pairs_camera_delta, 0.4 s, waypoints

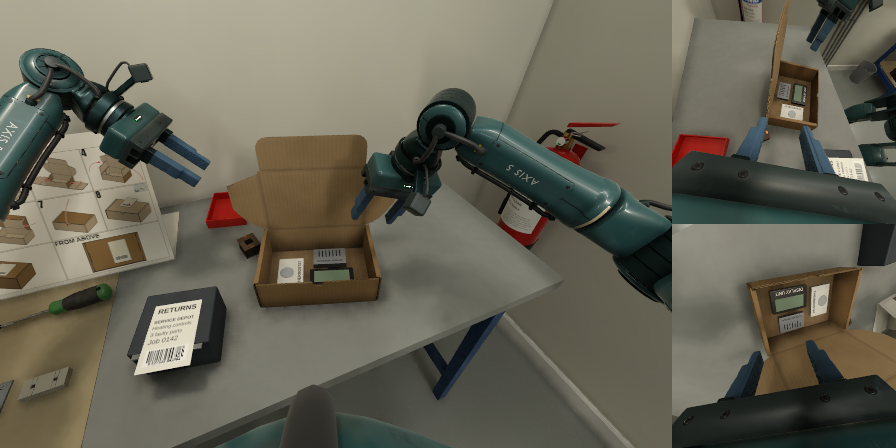R 69 -18 518, -34 55 76, -94 -11 -34, 60. L -244 -95 498, 71 50 49, 5 66 -75, 45. Base. Head -4 41. Camera 1354, 0 -76 -66

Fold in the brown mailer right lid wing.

R: position x=+80 y=-42 z=+29 rotation rx=-5.0 ry=-26.9 rz=-7.1 | L: position x=+75 y=-18 z=+35 rotation rx=-0.8 ry=+0.4 rz=-2.4 | base forward=+0 left=+0 turn_left=+0.0
